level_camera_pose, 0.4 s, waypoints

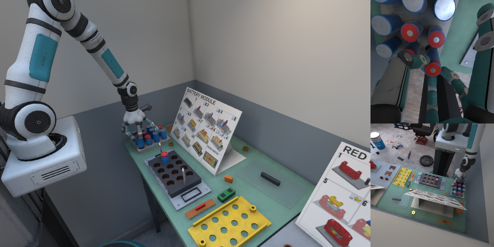R -297 555 902, -1 100 0, -15 0 -99, 27, tips 0 -20 146, 100 -33 139, 13 18 147, -13 18 146, -100 -32 139. Base. Camera 656, -5 49 87, 100 10 0
R426639475499600500485500401027t500500500i500500500m500500500r500500500l500500500 B500500500

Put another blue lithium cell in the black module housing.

R436634459499600500498500400012t500517490i490503505m490485491r508488492l510503505
